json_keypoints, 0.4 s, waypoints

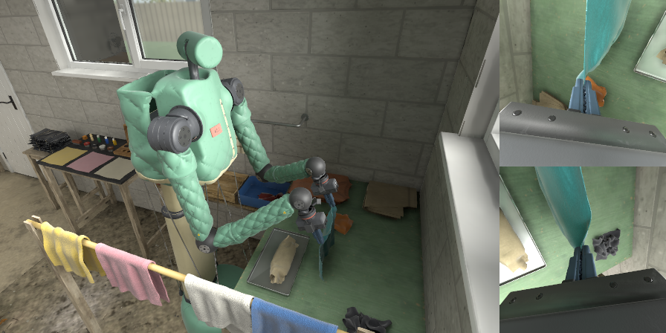R 639 -144 1053, 42 0 -91, 91 0 42, 2. L 642 99 1053, 43 0 -91, -91 0 -43, 2. Base. Camera 769 -1052 1974, -36 77 -53, 92 39 -6
{"right": {"points": [587.9, -143.1, 1161.7, 629.0, -143.7, 1048.5, 648.8, -143.7, 1057.7]}, "left": {"points": [590.5, 99.3, 1161.7, 631.6, 99.1, 1048.4, 651.4, 99.0, 1057.7]}, "base": [0.0, 0.0, 0.000]}

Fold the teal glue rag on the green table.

{"right": {"points": [612.2, -143.4, 1138.9, 648.0, -143.7, 1023.7, 670.0, -143.8, 1033.0]}, "left": {"points": [614.1, 99.5, 1138.3, 650.6, 99.3, 1023.3, 672.6, 99.2, 1032.8]}, "base": [-0.1, 0.0, 0.000]}
